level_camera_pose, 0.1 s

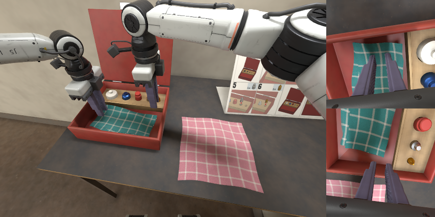R -32 337 337, 8 100 -1, 17 -1 98, 20. L -249 398 349, 0 100 0, 15 0 99, 20. Head 0 48. Camera 445, 0 74 67, 100 0 0
R492584334508600499517499598020 L438600337500600500515500599020 E500500

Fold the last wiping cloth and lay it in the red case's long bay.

R503583328520598495521500598059 L447594334500600500515500599060
